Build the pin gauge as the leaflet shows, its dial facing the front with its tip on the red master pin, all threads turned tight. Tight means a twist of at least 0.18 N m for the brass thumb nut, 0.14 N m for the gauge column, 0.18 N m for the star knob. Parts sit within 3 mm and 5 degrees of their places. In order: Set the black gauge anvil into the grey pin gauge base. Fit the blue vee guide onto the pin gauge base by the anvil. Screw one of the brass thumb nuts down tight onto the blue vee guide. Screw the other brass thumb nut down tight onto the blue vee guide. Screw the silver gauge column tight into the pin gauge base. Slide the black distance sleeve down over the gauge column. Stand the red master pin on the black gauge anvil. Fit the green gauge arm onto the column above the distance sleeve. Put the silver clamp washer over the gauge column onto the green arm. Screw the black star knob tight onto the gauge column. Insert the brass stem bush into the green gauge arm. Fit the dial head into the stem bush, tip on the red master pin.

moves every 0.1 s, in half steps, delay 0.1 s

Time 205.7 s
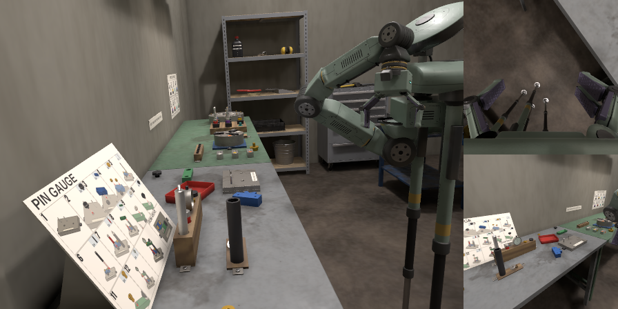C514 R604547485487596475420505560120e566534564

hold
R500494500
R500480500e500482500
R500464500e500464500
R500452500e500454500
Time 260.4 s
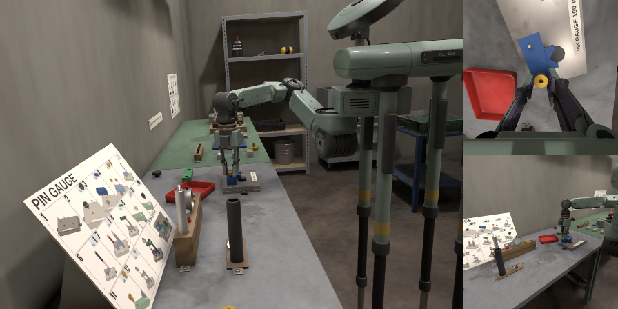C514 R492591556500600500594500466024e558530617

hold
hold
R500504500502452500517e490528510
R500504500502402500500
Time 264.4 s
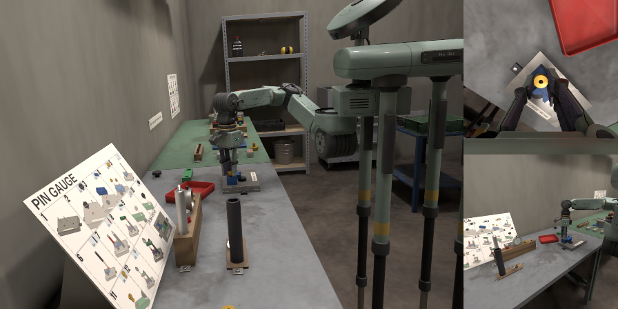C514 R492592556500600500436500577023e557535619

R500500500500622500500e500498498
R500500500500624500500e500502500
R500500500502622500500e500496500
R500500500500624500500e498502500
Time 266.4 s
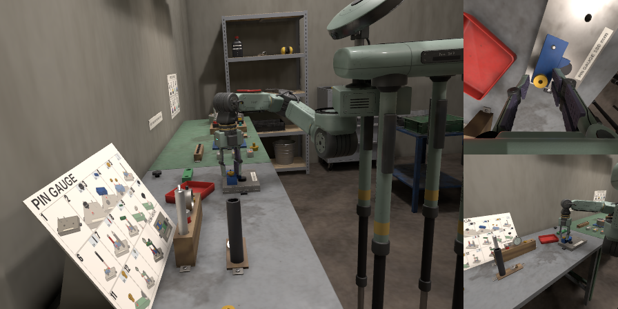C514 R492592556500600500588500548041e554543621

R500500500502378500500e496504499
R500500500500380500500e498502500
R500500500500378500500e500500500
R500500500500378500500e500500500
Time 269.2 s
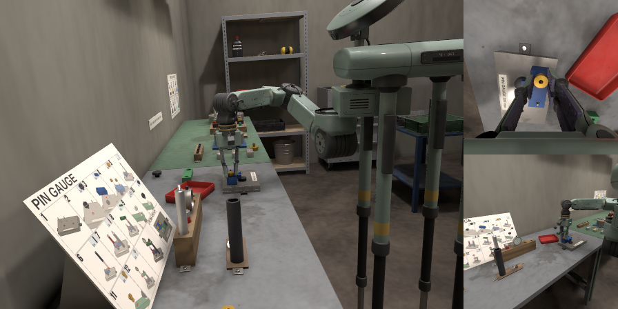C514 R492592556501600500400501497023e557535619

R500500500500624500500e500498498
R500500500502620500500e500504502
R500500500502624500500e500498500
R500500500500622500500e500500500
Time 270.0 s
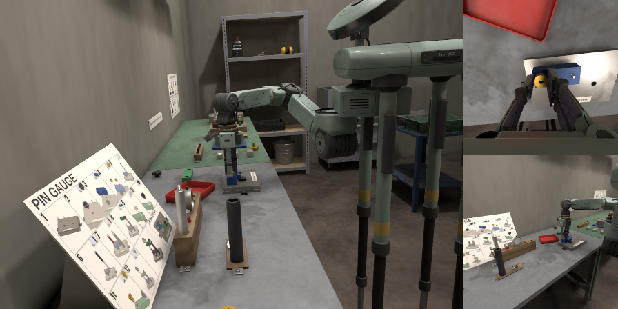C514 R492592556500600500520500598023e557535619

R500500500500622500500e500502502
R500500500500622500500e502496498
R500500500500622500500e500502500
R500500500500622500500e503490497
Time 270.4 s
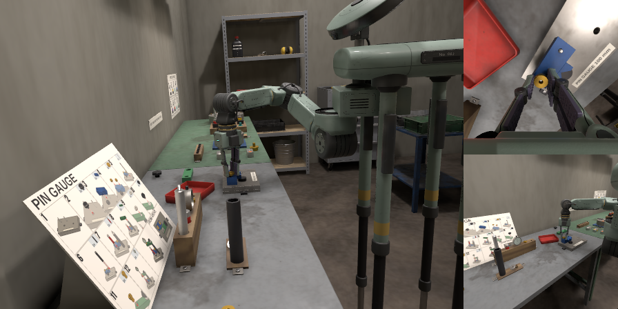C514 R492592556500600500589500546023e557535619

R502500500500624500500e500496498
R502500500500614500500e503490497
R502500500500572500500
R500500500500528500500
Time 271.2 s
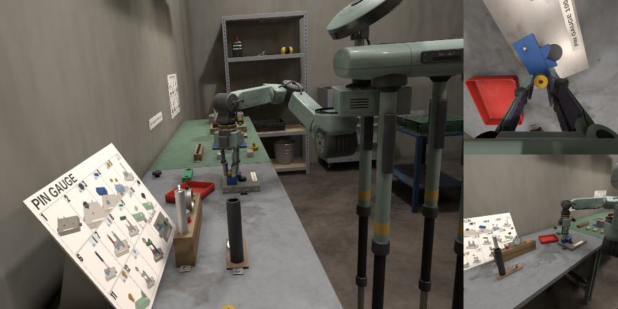C514 R492592556500600500593500462024e558532618

R500498500500376500500e477556511
R498498500500378500500
R500500500500378500500
R500502500500378500500e491520502
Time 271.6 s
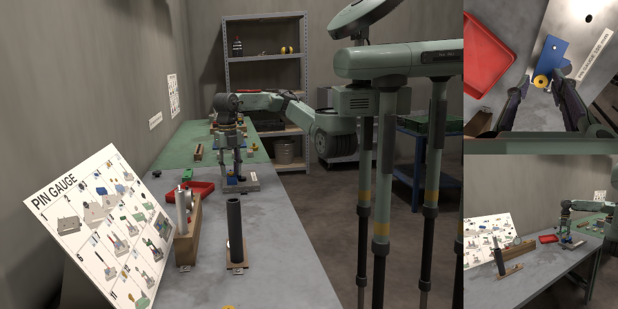C514 R492592556500600500588500547041e554542621

R500502500502376500500e496508501
R500500500502376500500e500492498
R500500498500376500500e498502500
R500500500500376500500e504496501
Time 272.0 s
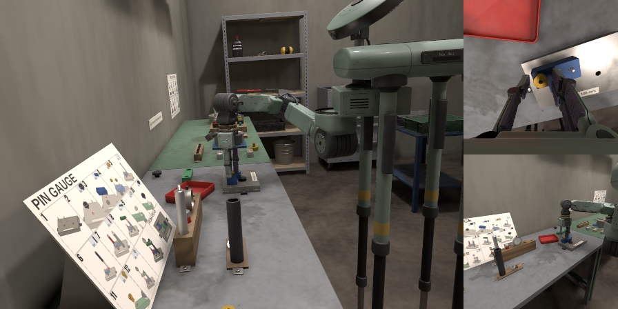C514 R492592556500600500517500598041e553545621

R500500500500378500500e496506499
R500498500500380500500e500500500
R500500500500378500500e498504500
R500500500500378500500e502494498
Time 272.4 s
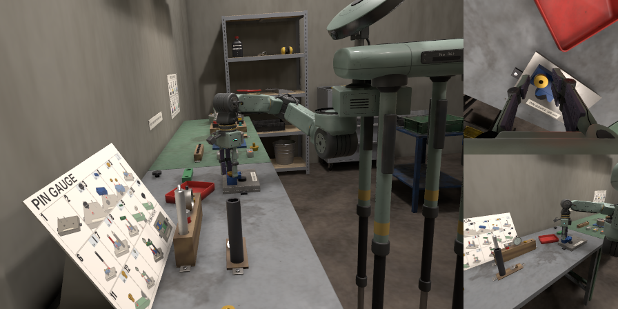C514 R492592556500600500434500575041e553545621

R500500500500376498500e496502499
R500500500500380500500e500500500
R500500500500378500500e498508502
R500500500500380500500e502496500
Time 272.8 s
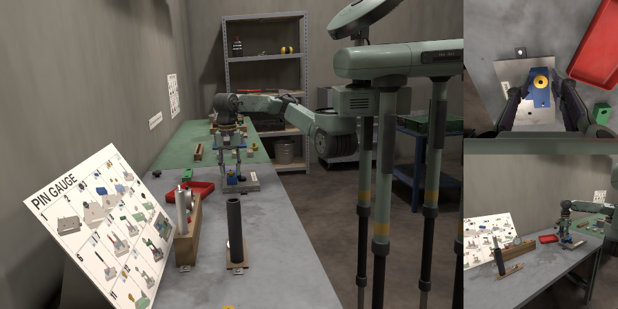C514 R492592556500600500400500495041e553545621

R500500500500378500500e498502500
R500500500500376500500e504496501
R500500500500376500500e502494498
R500500500500380500473e500494498
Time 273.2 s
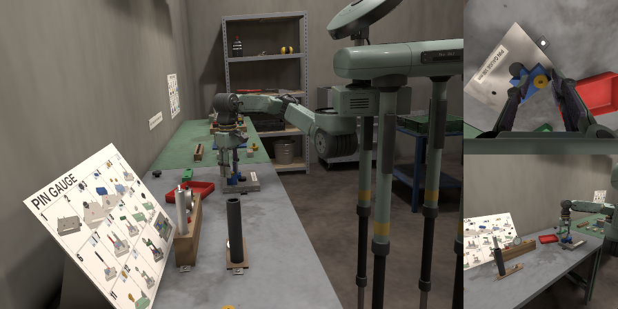C514 R492592556500600500442500419041e553546621

R500500500500378500500e500500500
R500500500500396500500e500494498
R500500502500476500500
R500500500500566500500
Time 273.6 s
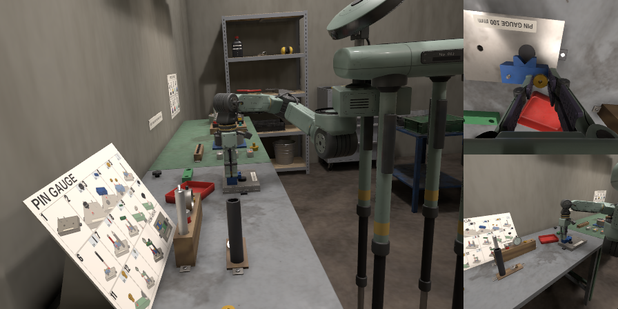C514 R492592556500600500514500401025e553545621

R500500500500614500500e512464492
R500500500500622500500
R500500500500624500500
R500500500500622500500e508478494
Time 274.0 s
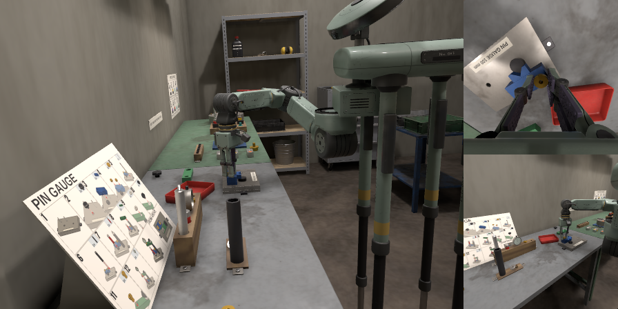C514 R492592556500600500439500421023e556537620

R500500500500622500500e498500498
R500500500500624500500e496508501
R500500500500622500500e498498498
R500500500500620500500e498506502
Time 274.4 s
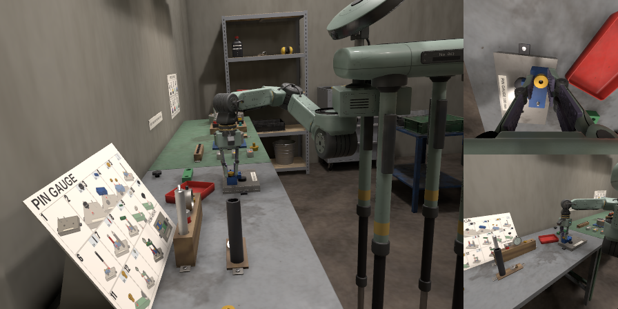C514 R492592556500600500400500498023e557535619

R500500500500622500500e498498498
R500500500500626500500e498502500
R500500500500622500500e498502500
R500500500500622500500e500498500
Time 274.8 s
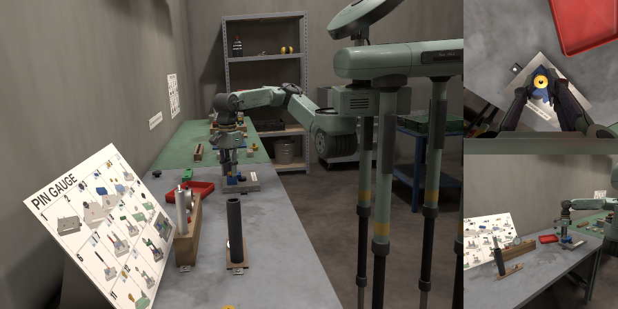C514 R492592555500600500436500577023e557535619

R500500500500622500500e498502500
R500500500500620500500e500496498
R500500500500622500500e500504502
R500500500500622500500e500500500
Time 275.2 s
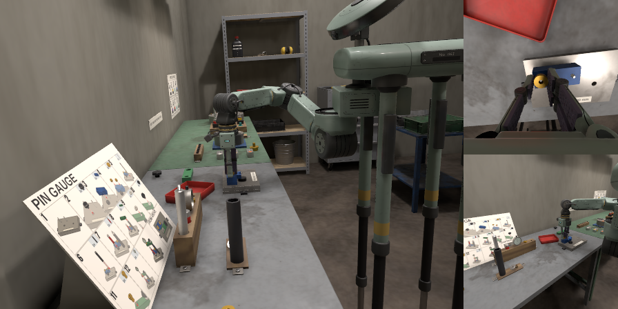C514 R492592556500600500520500598023e557535619

R502500500500622500500e500502500
R502500500500624500500e500504502
R502500500500624500500e500500500
R502500500500622500500e502496498
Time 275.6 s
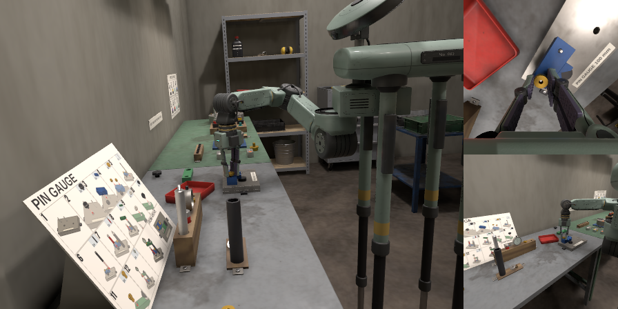C514 R492592556500600500589500546023e556536619

R500500500500622500500e505490497
R500500500500616500500
R500500500500574500500
hold
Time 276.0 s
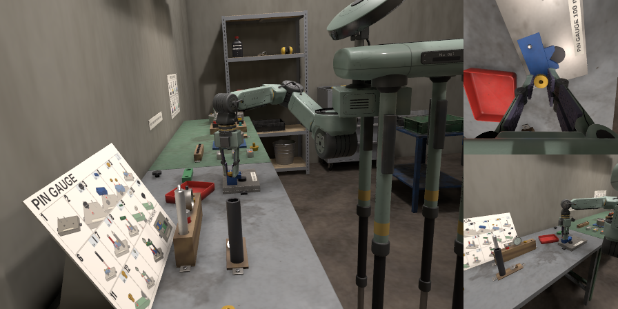C514 R492592556500600500594500465023e557532618

hold
hold
R500500500500450500517e490528510
R500500500500400500500
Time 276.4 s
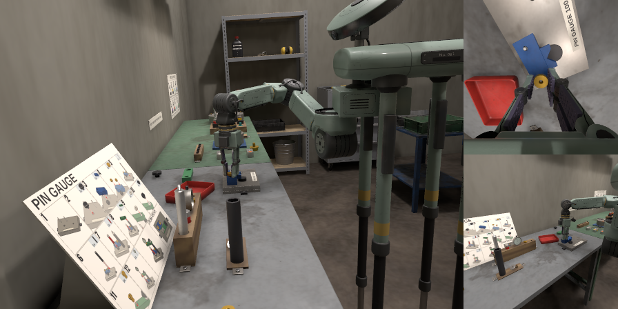C514 R492592556500600500593500463023e558531617

R500500500500378500500
R500500500500376500500e481556512
R502500500500378500500
R500500500500380500500e492528506
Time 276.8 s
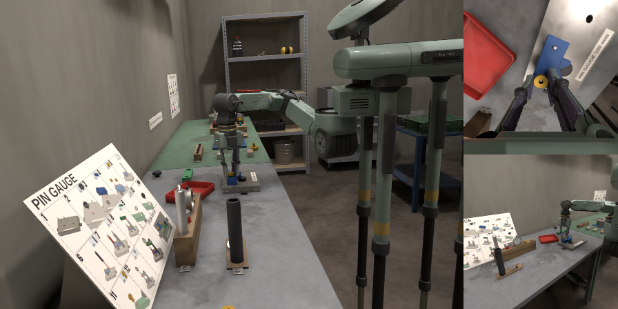C514 R492592556500600500588500548026e554541620

R500500500500376500500e494512501
R500500498500378500500e498500500
R500500498500378500500e498502500
R500500500500380500500e500496498
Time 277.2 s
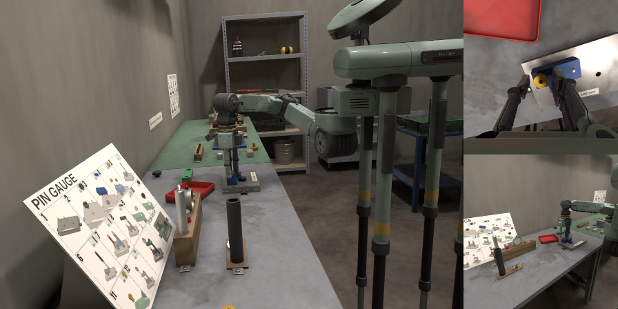C514 R492592555500600500518500598041e553545621

R500500500500378500500e500502500
R500500500500378500500e500500500
R500500500500376500500e498504500
R500500500500376500500e498498498
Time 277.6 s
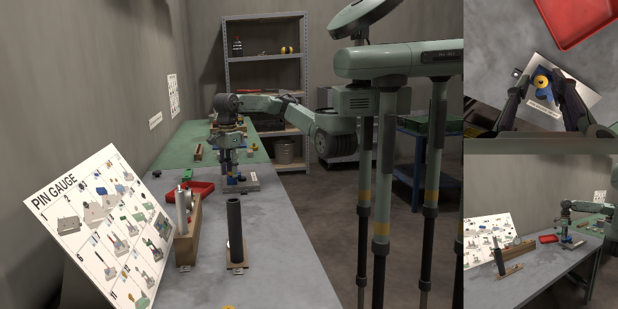C514 R492592555500600500434500575041e553546621

R500500500500378500500e498502500
R500500500500378500500e500500500
R500500500500378500500e500502500
R500500500500378500500e501490496
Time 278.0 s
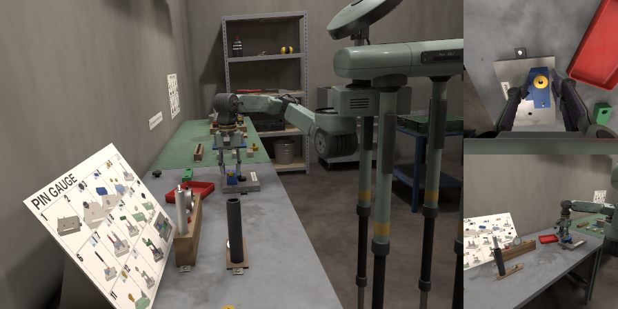C514 R492592555500600500400500495041e553546621

R500500500500378500500e500500500
R500500502500376500500e504496501
R500500500500376500500e500506502
R500498500500376500473e500494498
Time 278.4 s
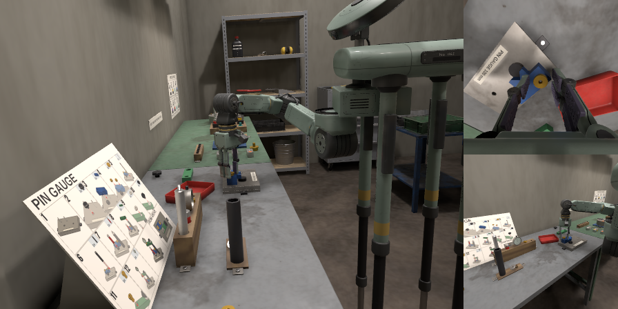C514 R492592556500600500441500419041e553545621

R500500500500376500500e496506499
R500500502502394500500
R500502500500478500500
R500500498500566500500
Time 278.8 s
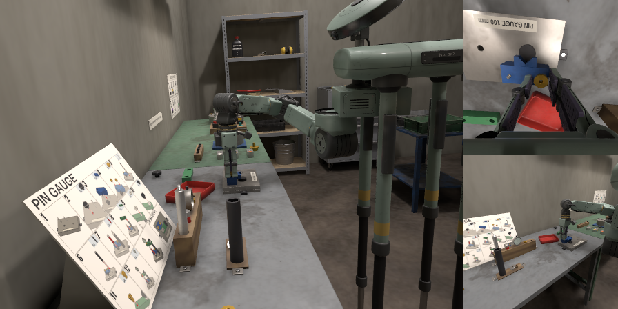C514 R492592556500600500514500401026e552547621

R500500500500612500500
R500500500500622500500e519444490
R500500500500624500500
R500500500500624500500e512464491
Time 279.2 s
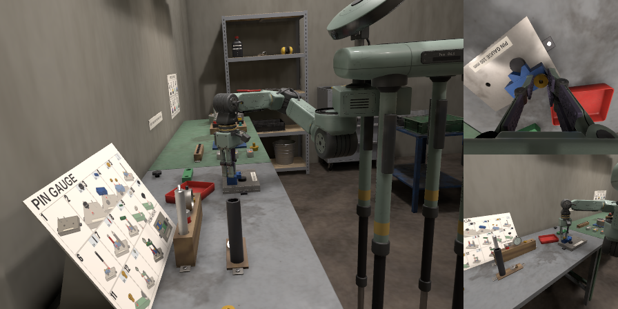C514 R492592556500600500439500421023e555540620

R500500500500622500500e505484495
R500500500500620500500e498502500
R500500500500622500500e500498500
R500500500500622500500e498502500
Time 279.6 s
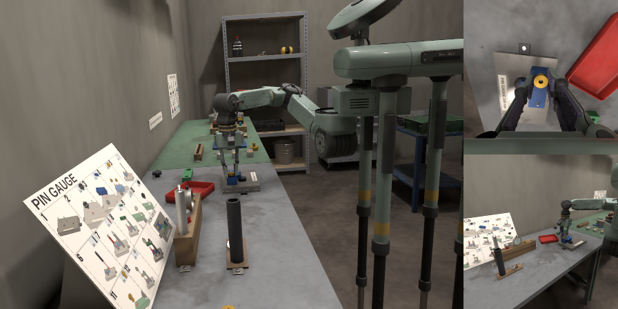C514 R492592556500600500400500497023e557535619

R500500500500624500500e498502500
R500500500500622500500e500500500
R500500500500622500500e498504500
R500500500500624500500e500496498
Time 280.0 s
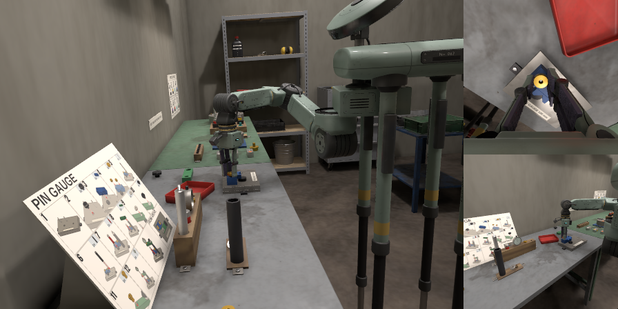C514 R492592556500600500435500576023e557535619

R500500500500624500500e498504500
R500500500500622500500e500500500
R500500500500624500500e498502500
R500500500500624500500e498504502
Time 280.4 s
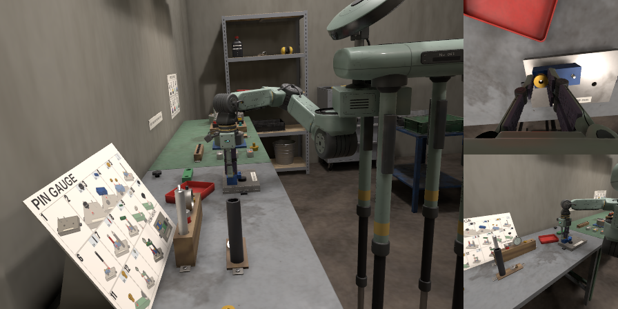C514 R492592556500600500519500598023e556535619

R500500500500622500500e500500500
R500500500500622500500e500496498
R500500500500624500500e503490497
R500500500500622500500e500500500
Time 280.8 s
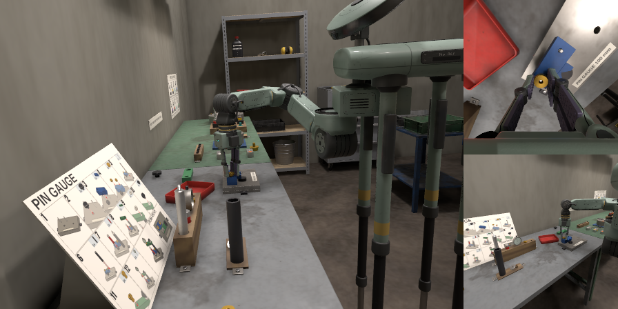C514 R492592556500600500589500546023e556535619

R500500500500624500500e503490497
R500500500500614500500
R502500500500576500500
R500498500500530500500
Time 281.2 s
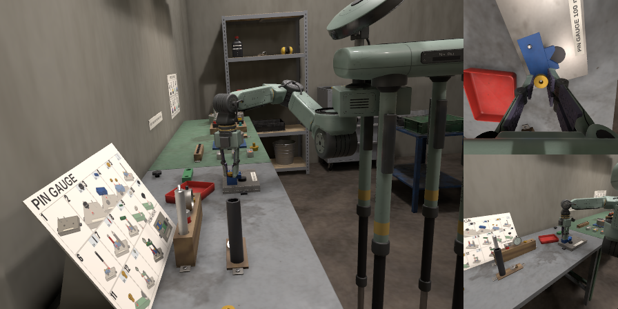C514 R492592556500600500594500466024e558532618

R500498498
hold
R500498498500502500510
hold
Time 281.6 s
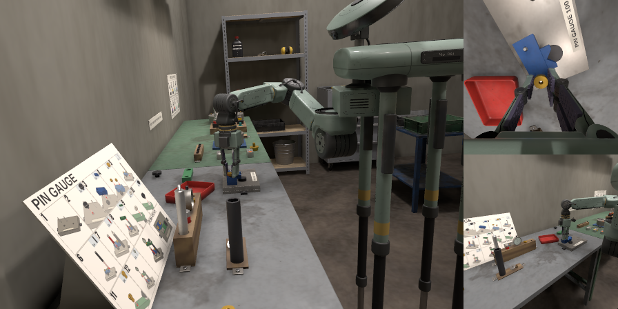C514 R492592556500600500592500461023e558530617

hold
hold
R500500500500500500504
hold
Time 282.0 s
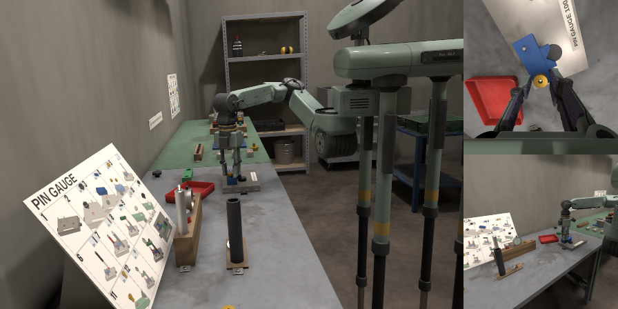C514 R492592556500600500592500460035e558530617

R500498500
R500482500e500500500
R500460500
R500436500
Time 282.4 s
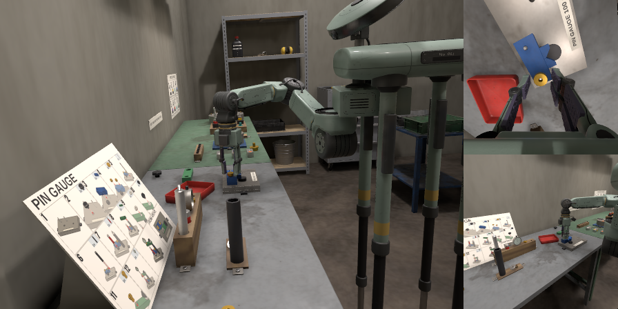C514 R492589556500600500592500460038e558530617

R500416500
R500408500
R500404500e502468482
R500404500e500470482
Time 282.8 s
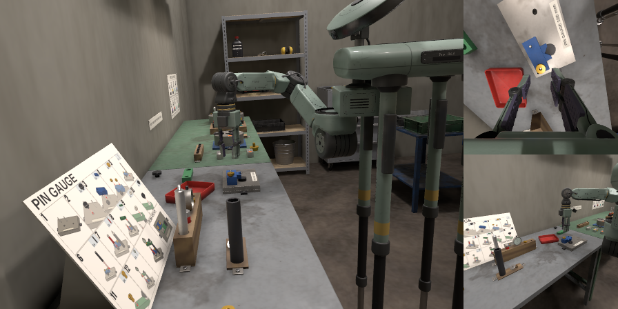C514 R492572556500600500592500460038e560523614

R500412500e498470481
R500428500e496476483
R500448500e488494491
R498468500e482508500
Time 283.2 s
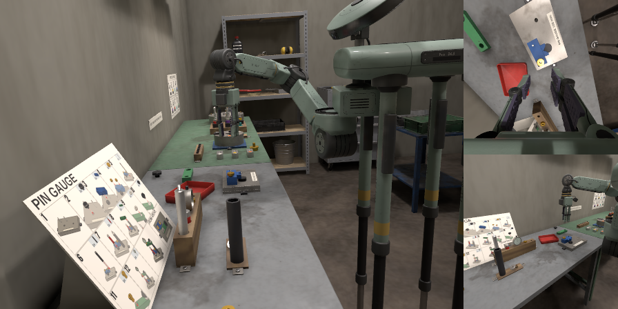C514 R492554556500600500592500460038e560518611

R498484500e483512504
Re489508502
hold
hold
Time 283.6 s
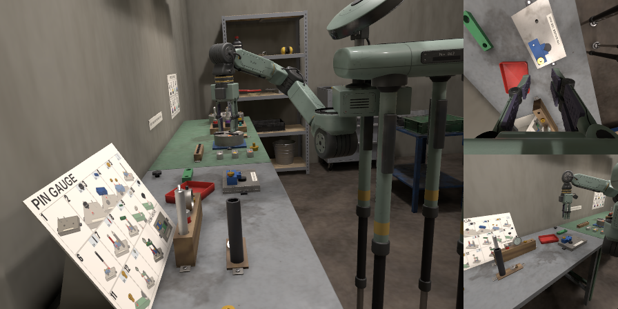C514 R492551555500600500592500460038e557519611

hold
B498502500
B492509500
B484519500
B476528500
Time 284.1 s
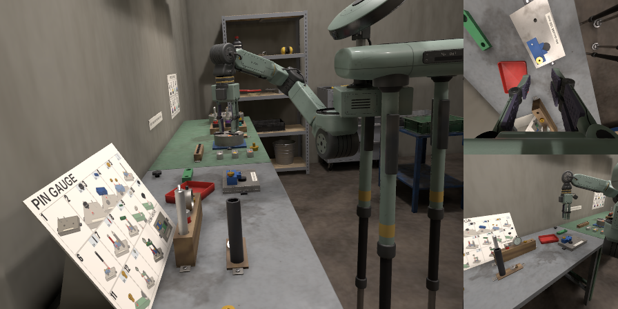C514 R494551553500600500592500460038e558519609

B472533501
R502498498 B471534501
B474531500
B478525500
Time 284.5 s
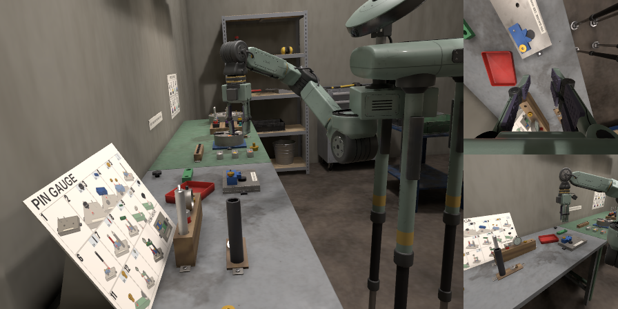C514 R503551537500600500592500460038e567519595

B486517500
B494507500
hold
hold
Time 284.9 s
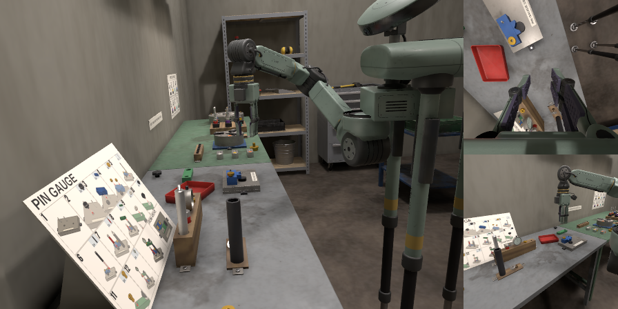C514 R508551530500600501592500460038e572519586

hold
hold
hold
hold
R497494477500498500500
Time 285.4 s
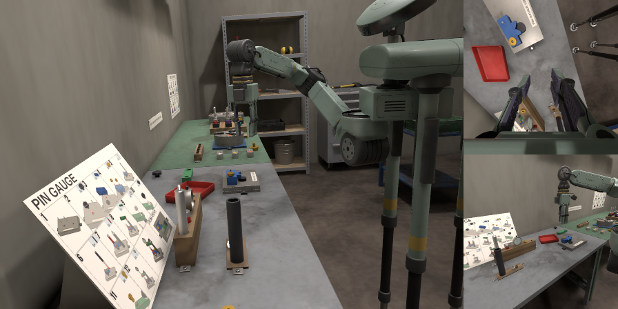C514 R507551531500600500592500460038e572519586

R496488448500494500500
R491494414502484502500
R488502391500472508508e441484460
R484508373499456520500e435496463
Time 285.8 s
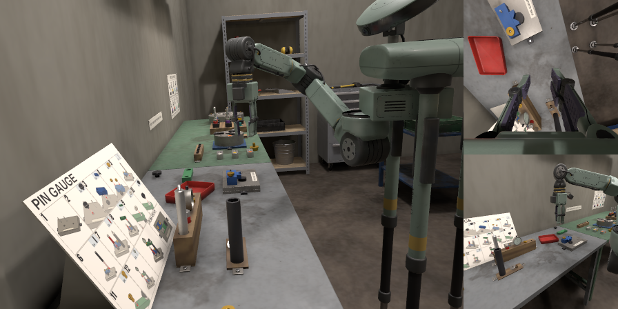C514 R506550521500600501594501465038e567516582

R483510367497446532500e421524470
R482510365496440546500e423536478
R482510365491440557500e421552480
R482508365490440563500e421560478
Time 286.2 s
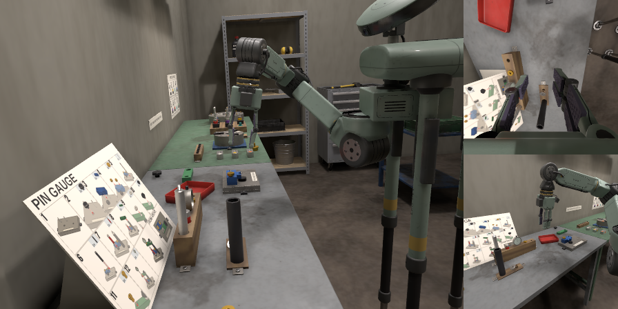C514 R503552494479598497598521500046e551518575

R482506365488440561500e421564470
R483506361491442555500e429546459
R484506363495444548500e436532446
R486508362504444536500e425538425
